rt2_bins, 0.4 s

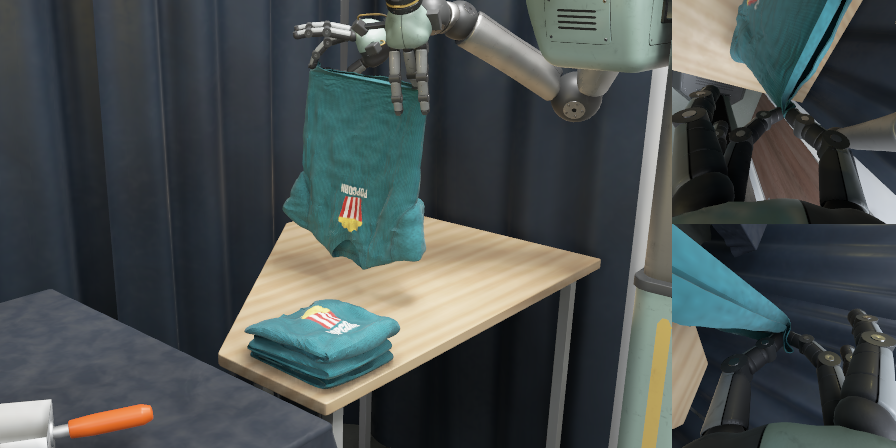R 620 37 1178, 72 54 -44, 24 39 89, 0, tips 0 -8 145, 23 77 145, 0 8 148, -23 78 145. L 371 49 1176, 9 -49 -87, 35 -80 49, 0, tips 0 10 145, 23 -78 145, 0 -6 149, -23 -77 146. Base. Camera -479 1261 1353, 62 -73 -29, -76 -65 1

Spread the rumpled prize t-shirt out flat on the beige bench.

0 128 128 128 128 128 128 254 128 128 128 128 128 128 128 128 128 128 128 128 128 128 128 128 128 128 255 128 128 128 128 128 128 128 128 128 128 128 128 128 128 128
